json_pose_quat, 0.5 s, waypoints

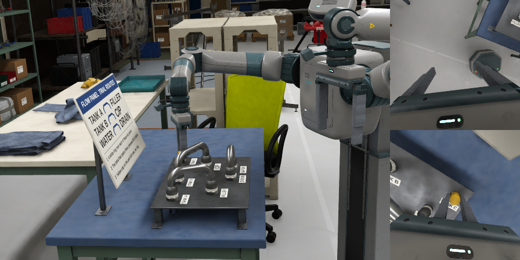R 568 -226 90, 1 0 -100, -9 -100 0, 32. L 423 530 350, 0 0 -100, 0 -100 0, 128. Base. Camera 1170 1548 725, -33 -90 -28, -93 36 -5
{"right": {"position": [0.568, -0.226, 0.090], "rotation": [0.001, 0.999, -0.047, 0.003], "gripper": 0.032}, "left": {"position": [0.423, 0.530, 0.350], "rotation": [0.001, 1.000, 0.001, -0.001], "gripper": 0.128}, "base": [0.000, 0.000, 0.000]}

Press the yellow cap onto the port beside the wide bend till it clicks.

{"right": {"position": [0.567, -0.226, 0.091], "rotation": [0.000, 0.999, -0.047, -0.001], "gripper": 0.054}, "left": {"position": [0.422, 0.531, 0.350], "rotation": [0.000, 1.000, 0.001, 0.000]}}
